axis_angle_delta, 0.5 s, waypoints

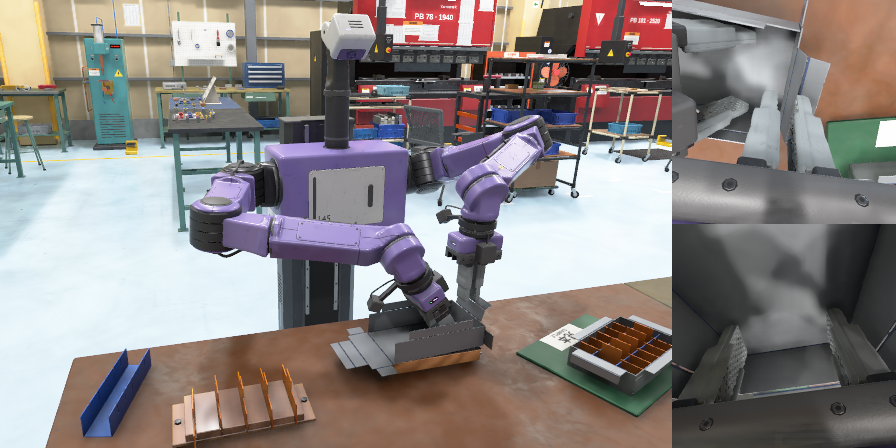R 499 54 49, 0 52 -86, -100 0 0, 68. L 497 108 116, -1 -2 -100, 0 100 -2, 13. Base. Camera 1256 -463 560, -88 34 -32, 35 94 2

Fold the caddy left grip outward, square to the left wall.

right position: 0.0 0.1 -1.7; rotation: -0.95 0.11 0.30 1.0; gripper: 6.8
left position: 0.2 1.2 -2.8; rotation: 0.99 0.11 -0.12 1.0
base: 0.0 0.0 0.0
